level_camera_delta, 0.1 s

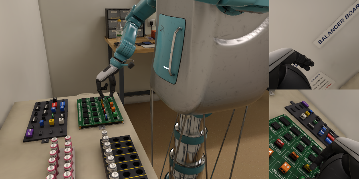R -125 414 919, 6 100 0, -97 5 -25, 11, tips 15 29 125, 16 65 126, 6 43 74. L -291 -30 637, 0 100 0, 97 0 25, 96, tips 15 12 123, 21 -106 124, 4 -106 125. Base. Camera 476, 0 39 92, 100 0 0

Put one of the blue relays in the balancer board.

R464491488500500501501t500500500i499500500m500500500 L500500500500500500500 B500500500
